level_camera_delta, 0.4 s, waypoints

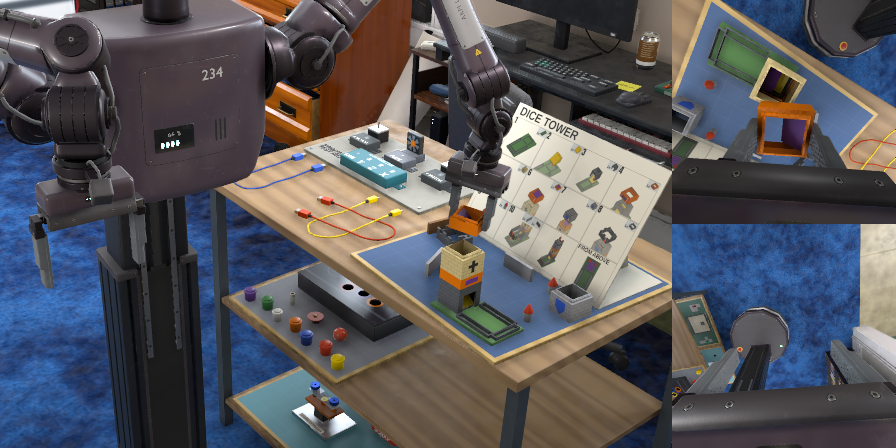R -297 650 1081, 0 100 0, -85 0 -53, 110. L 275 875 1652, -8 100 4, -87 -9 48, 57. Base. Camera 1861, 1 48 88, 100 -2 0

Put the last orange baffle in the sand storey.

R500500500500500500500 L491515460500544500497 B500500500
